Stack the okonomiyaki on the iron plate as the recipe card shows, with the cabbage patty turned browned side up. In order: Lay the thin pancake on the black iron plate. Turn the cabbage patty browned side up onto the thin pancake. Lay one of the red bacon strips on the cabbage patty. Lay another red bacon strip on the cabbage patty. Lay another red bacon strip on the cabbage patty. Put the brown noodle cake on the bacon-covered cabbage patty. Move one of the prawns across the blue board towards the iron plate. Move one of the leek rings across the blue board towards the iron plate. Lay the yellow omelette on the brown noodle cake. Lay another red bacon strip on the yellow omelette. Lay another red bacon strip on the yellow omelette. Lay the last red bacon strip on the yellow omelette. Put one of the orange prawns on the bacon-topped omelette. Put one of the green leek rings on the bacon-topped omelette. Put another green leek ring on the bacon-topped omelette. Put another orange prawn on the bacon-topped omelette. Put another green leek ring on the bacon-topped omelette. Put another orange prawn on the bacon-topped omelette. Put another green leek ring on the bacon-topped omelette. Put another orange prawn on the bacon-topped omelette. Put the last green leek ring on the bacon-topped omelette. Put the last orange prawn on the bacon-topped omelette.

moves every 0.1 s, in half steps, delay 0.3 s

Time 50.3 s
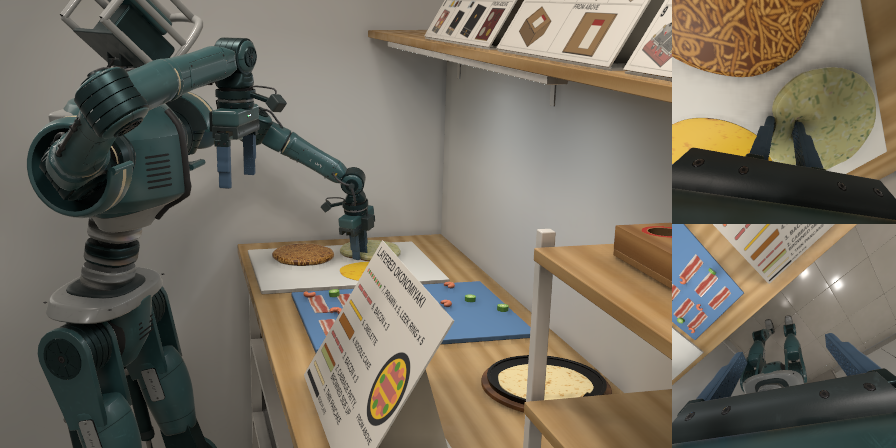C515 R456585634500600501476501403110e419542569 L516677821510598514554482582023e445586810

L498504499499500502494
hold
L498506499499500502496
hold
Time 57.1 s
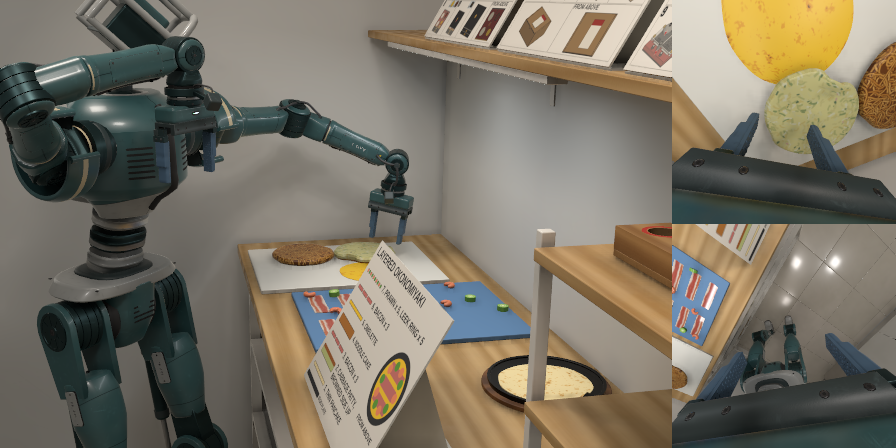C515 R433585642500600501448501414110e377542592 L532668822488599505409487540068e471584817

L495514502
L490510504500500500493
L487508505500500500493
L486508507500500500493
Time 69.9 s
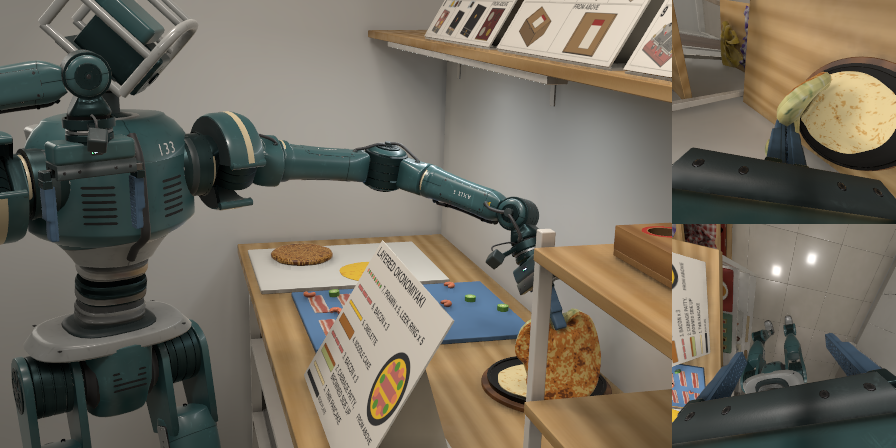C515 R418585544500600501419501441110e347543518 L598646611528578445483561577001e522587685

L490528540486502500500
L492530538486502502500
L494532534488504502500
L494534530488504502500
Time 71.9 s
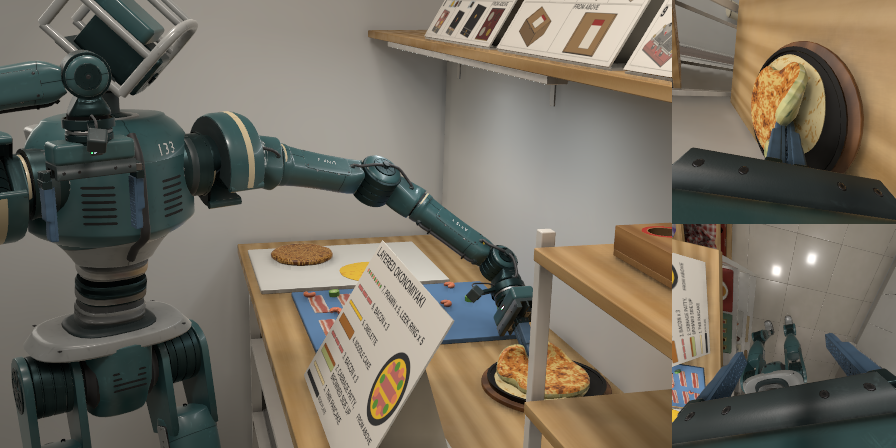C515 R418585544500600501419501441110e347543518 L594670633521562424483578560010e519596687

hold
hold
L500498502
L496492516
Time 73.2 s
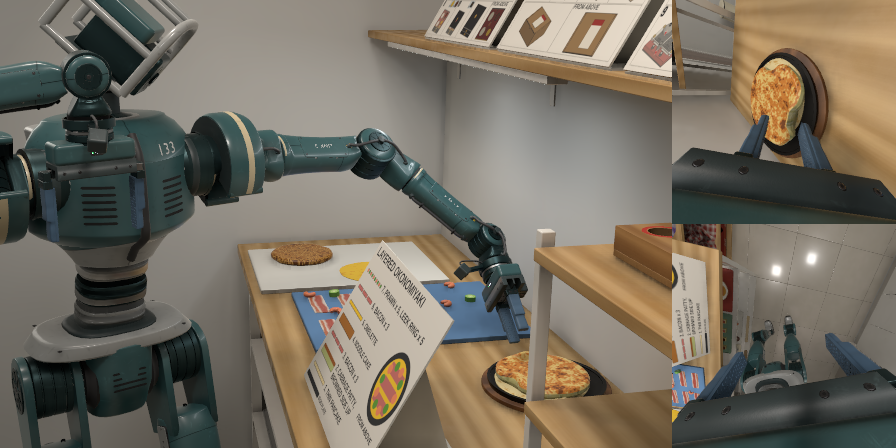C515 R418585544500600501419501441110e347543518 L586661648520568430487573567042e515575698

L478484518514508498500
hold
hold
hold
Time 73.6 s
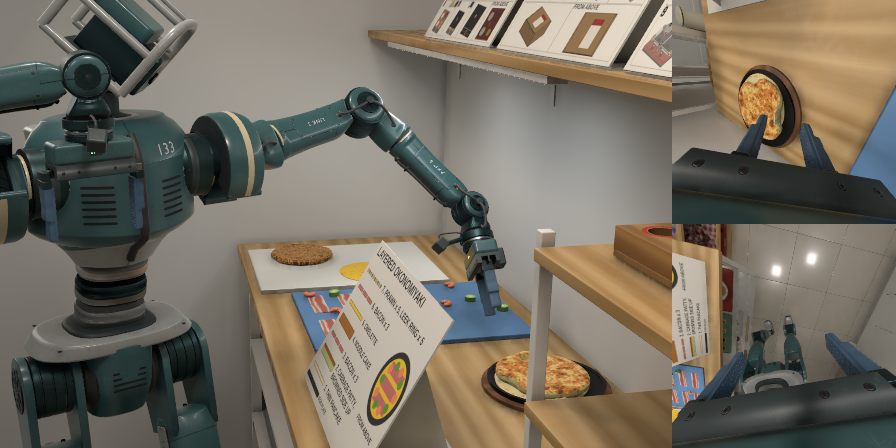C515 R418585544500600501419501441110e347543518 L576653657516581443498558581046e511560700

L500500500
L500498504502504498500
L498494512506510494500
L496486526510516490500e488486510
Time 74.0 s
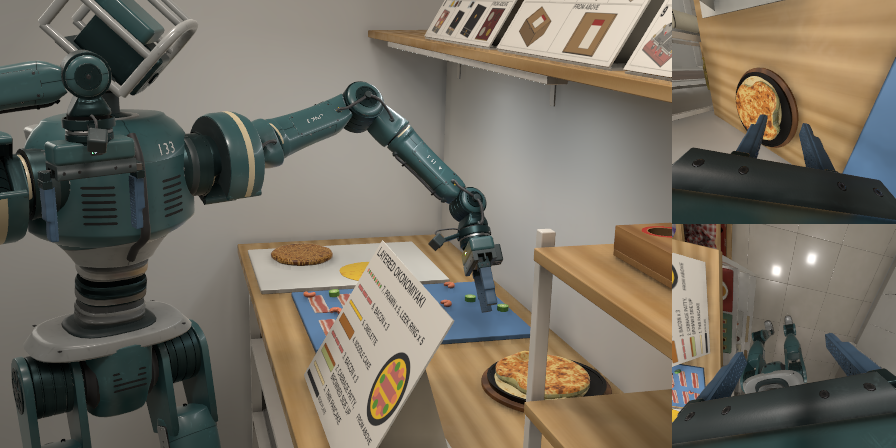C515 R418585544500600501419501441110e347543518 L576653657516581444498557582046e511560700

L492480540516524486500e480484518
L488476556520534482500e474478520
L482474572526540480500e466474524
L474472590530544478500e458472530
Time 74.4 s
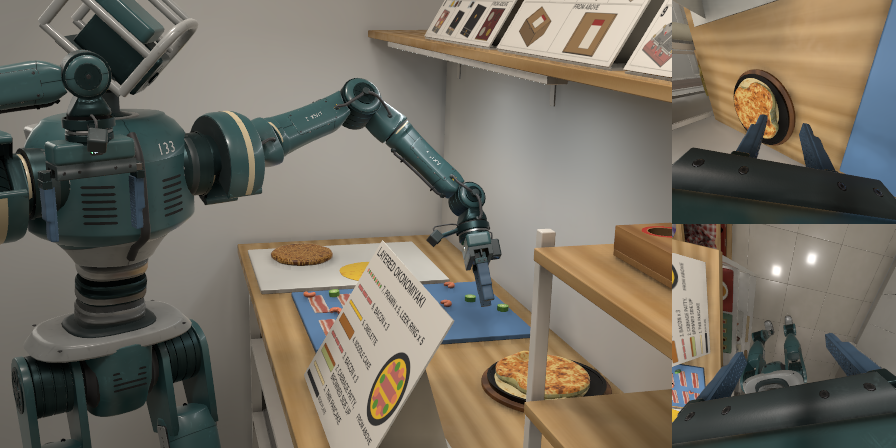C515 R418585544500600501419501441110e347542518 L575650663515584448512550586046e508557702

L466474604532548478500e450476536
L456478616534550482500e442484542
L446488624534550486500e436492544
L436498628534550490500e430498544
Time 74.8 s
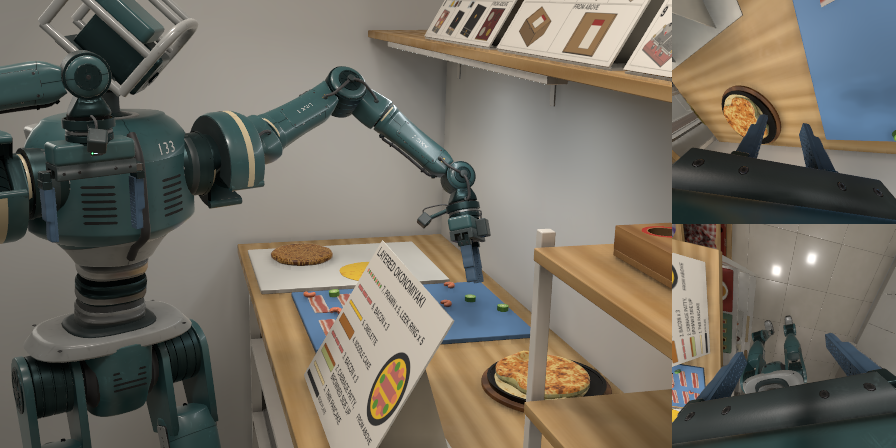C515 R418585544500600501419501441110e347542518 L569644682515592463548526584046e499552709

L424510622532548496500e428510544
L418520614530544500500e426520544
L414532602526542502500e428528540
L412540588520540506500e434530532
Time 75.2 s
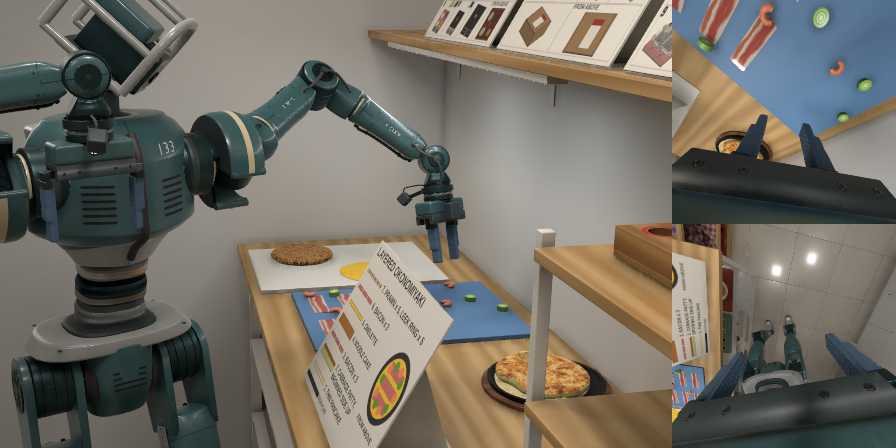C515 R418585544500600501419501441110e347542518 L555644709513598482578502563046e484552719

L416544570516536510500e440534526
L424544552514530510500e448538522
L436540536510526508500e456532516
L450532524506520506500e470524510
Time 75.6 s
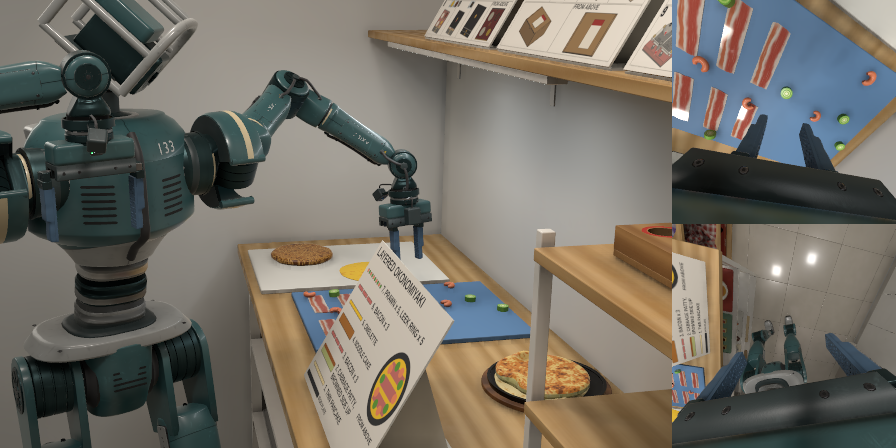C515 R418585544500600501419501441110e347542518 L536653729506600495593496536046e468559726

L466524514504514506500e480518506
L482512508e490514504
L494504502
L498500500500500500500
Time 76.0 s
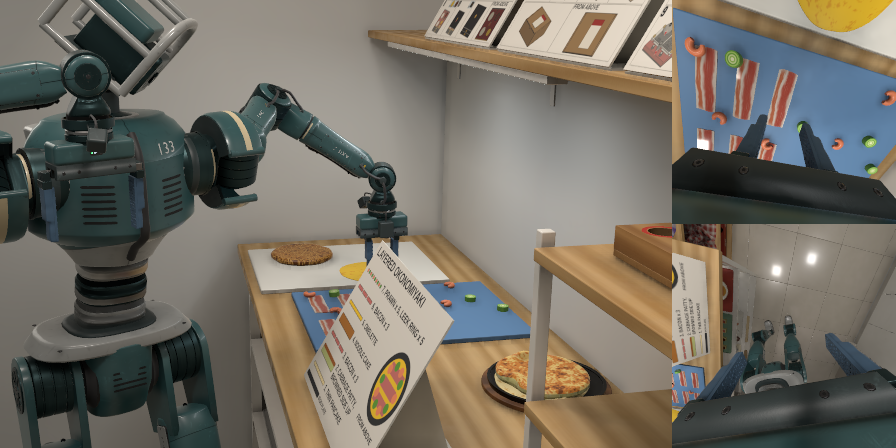C515 R418585544500600501419501441110e347542518 L524660735501600500598499521046e461565729

hold
hold
L504530500e526496496
L504558500e540510496
L504568502
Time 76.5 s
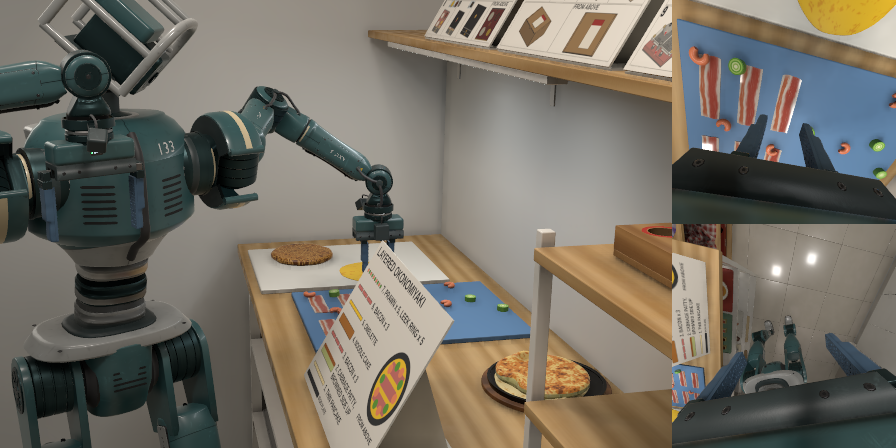C515 R418585544500600501419501441110e347542518 L523661735500600500598500520046e460565729

L504564502
L502548500
L500532500
L500516500
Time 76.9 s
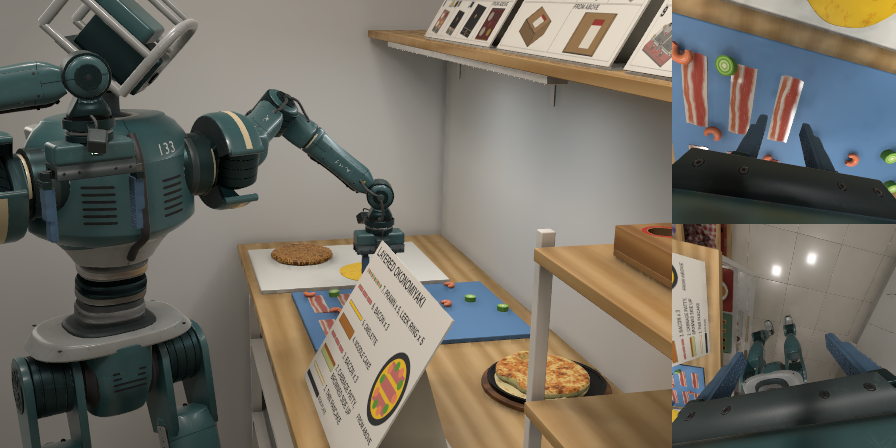C515 R418585544500600501419501441110e347543518 L524673735500600500598500520046e467570729

hold
hold
L500502500500500502460
L500502500500500502460
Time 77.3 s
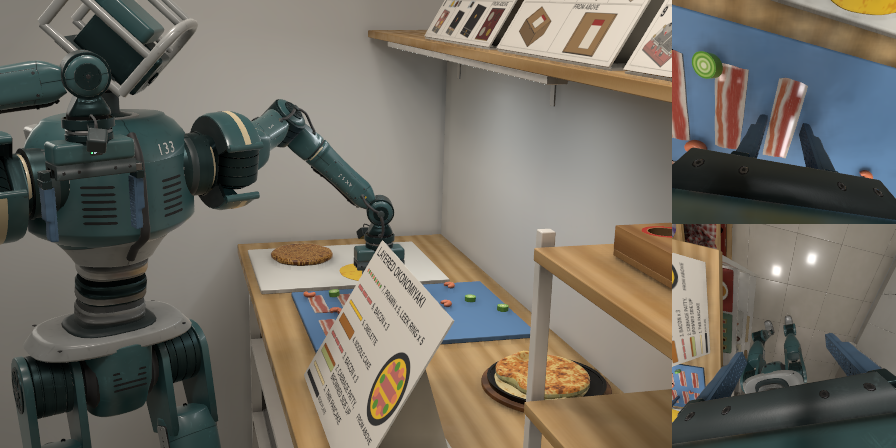C515 R418585544500600501419501441110e347542518 L524678735500600500598500520046e469573729

L498502500500500500460
hold
hold
L500502500
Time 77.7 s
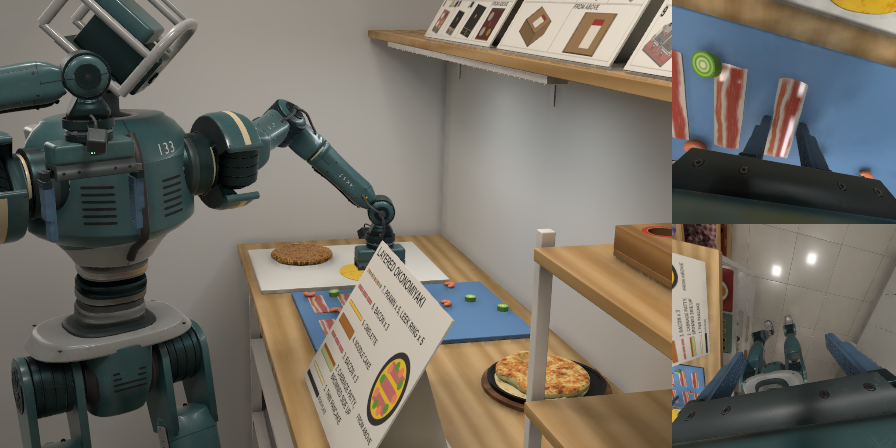C515 R418585544500600501419501441110e347542518 L525678735500600500598500520027e469573728

hold
hold
hold
hold
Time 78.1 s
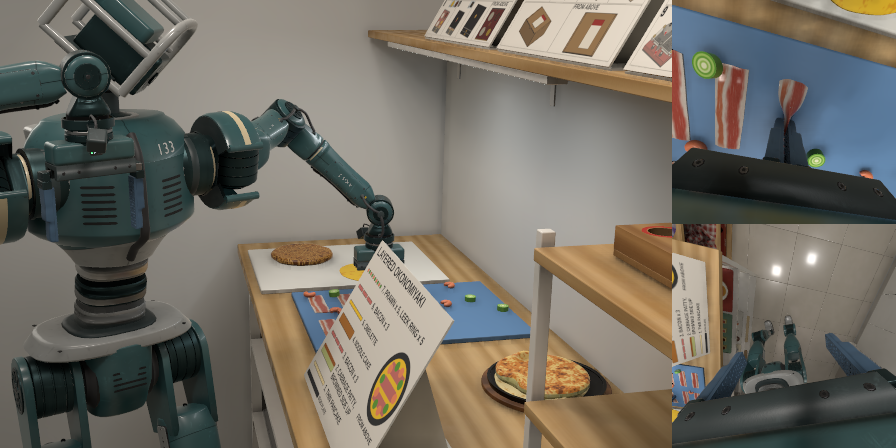C515 R418585544500600501419501441110e347542518 L524678735500600500598500520003e469573729

hold
hold
hold
L500476500
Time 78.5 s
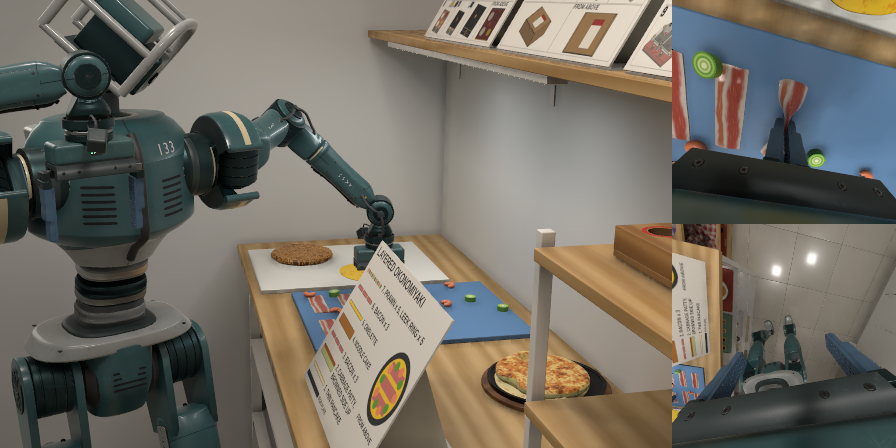C515 R418585544500600501419501441110e347542518 L524678735500600500598500520003e469573729

L502448498
L508432488e482460498
L520432472e492464496
L544456442498500496500e518476492
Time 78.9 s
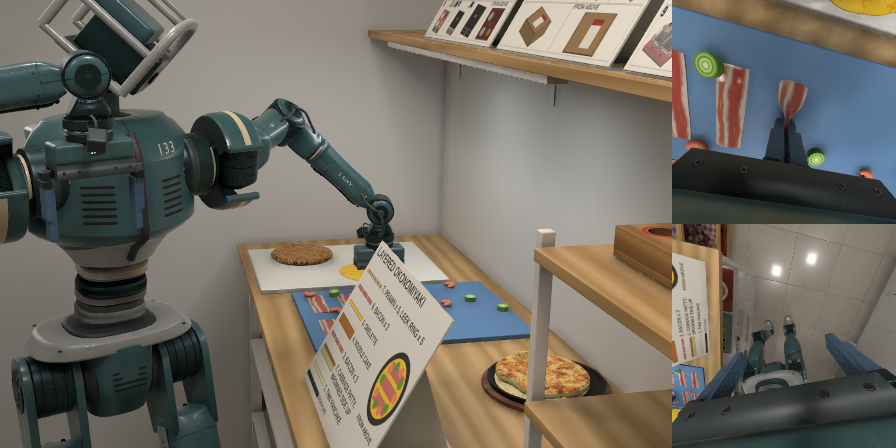C515 R418585544500600501419501441110e347542518 L524675735500600500598500520003e467569728

L566484412498500494500e546494488
L576500398498500492500e562506484
L578502396498500492500e568510480
L576500398498500492500e570514476
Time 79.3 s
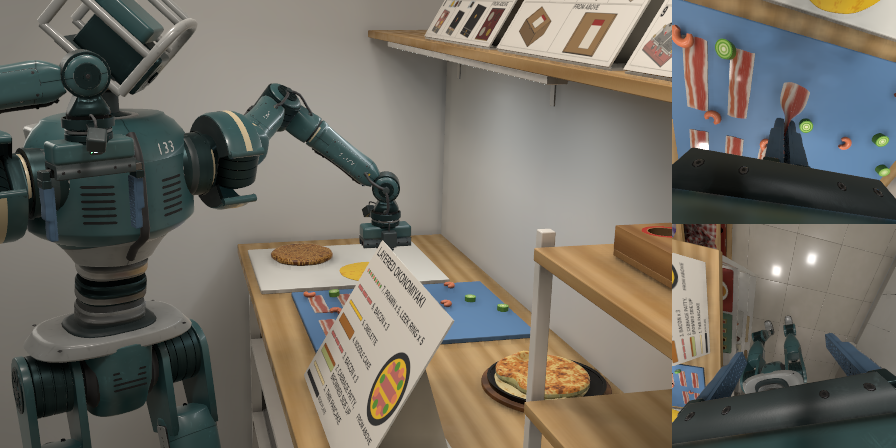C515 R418585544500600501419501441110e347542518 L531663726502600499598498520003e471564727

L576500396498500492500e570518472
L576502396498500492500e568522468
L576502396500500492500e572524460
L576500398500500490500e570528456
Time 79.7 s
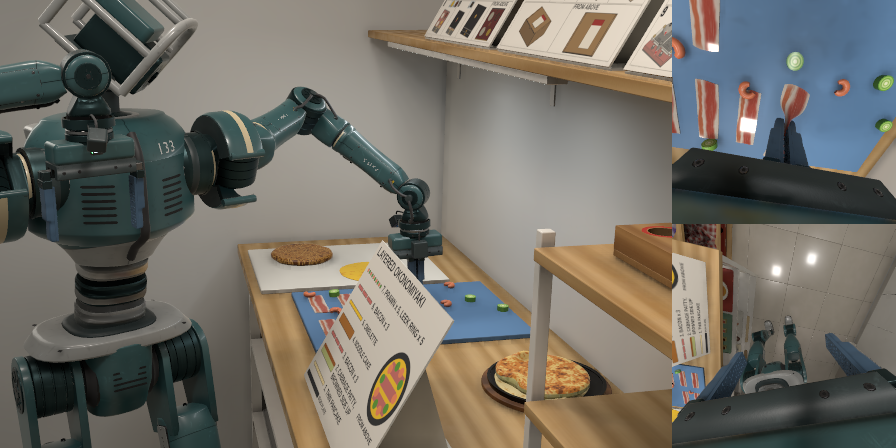C515 R418585544500600501419501441110e347542518 L548663703507600498598493520003e487567721

L576500398498500490500
L578500398498500492500
L576500398498500492500
L576500398498500490500
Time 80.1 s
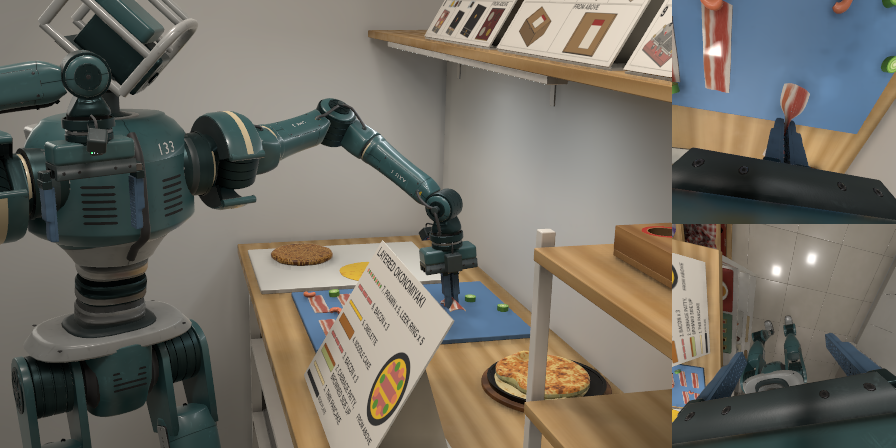C515 R418585544500600501419501441110e347542518 L565663680513599498597488520003e503573712

L576500398498500490500
L576500398500500492500
L576502398500500492500
L576502398498500490500
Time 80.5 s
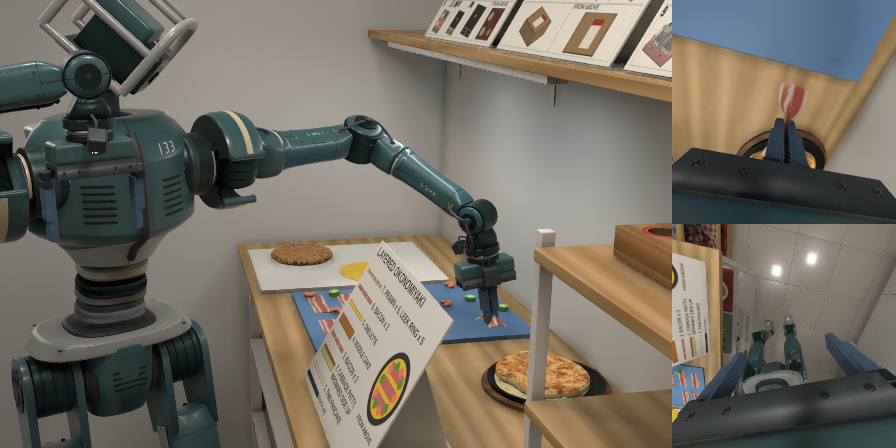C515 R418585544500600501419501441110e347542518 L582663657519598496596483520003e517580696

L574502402498500490500e534524388
L558512424500502492500
L542524448500502494500
L522532476500500496500
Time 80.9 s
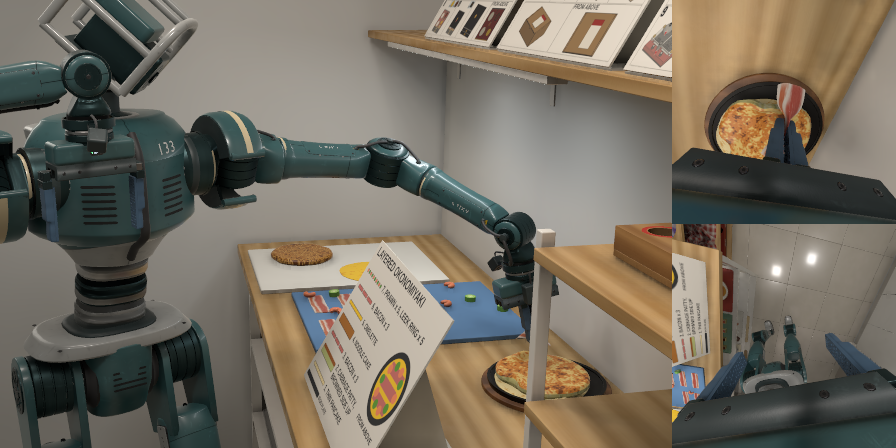C515 R418585544500600501419501441110e347542518 L599663634524597495595478521003e527588672

L508528494500500498518
L502512502500500498500
L500498502500500498537
L500494502
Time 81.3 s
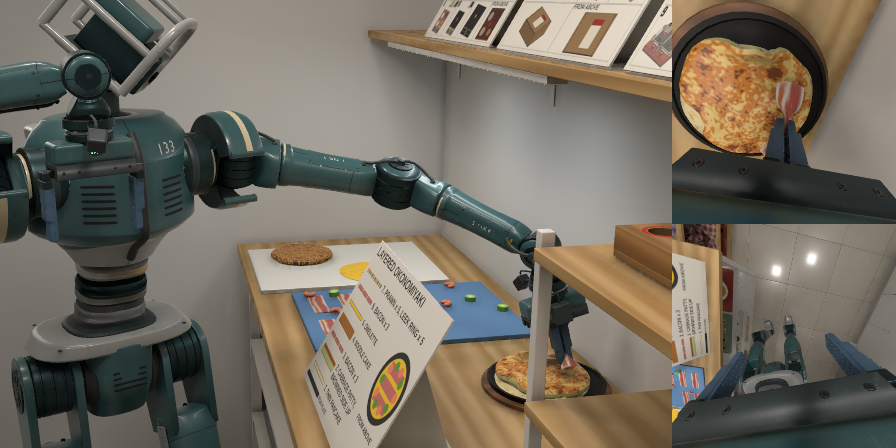C515 R418585544500600501419501441110e347542518 L606669624526596495595475521003e528593659

L500494500
hold
hold
hold
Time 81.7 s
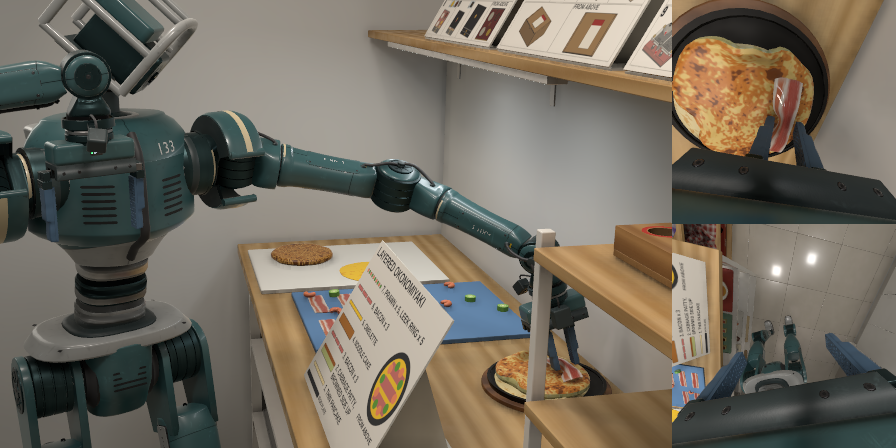C515 R418585544500600501419501441110e347542518 L606669624527596495595475520036e528592660

hold
L492480510
L480462524500500502500
L454470552500500504500
L428490576502500506500
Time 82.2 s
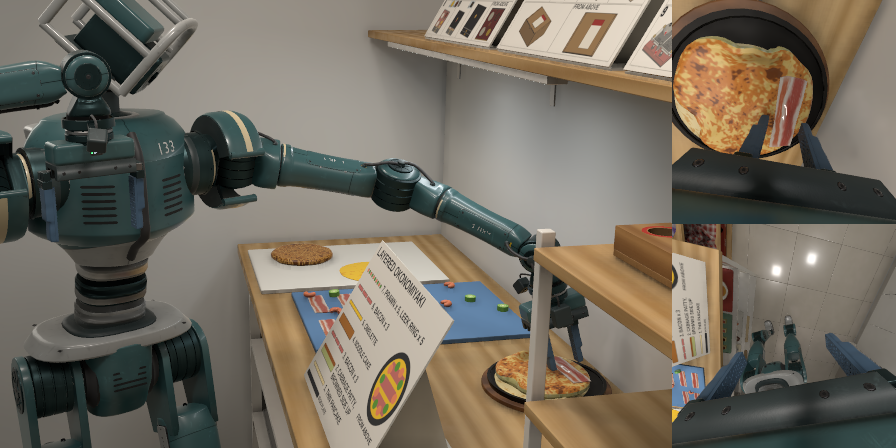C515 R418585544500600501419501441110e347542518 L606667625527596495595475520042e528591662

L418498588502500508500
L414500590502502508500
L412500592502502508500
L412500594500500510500
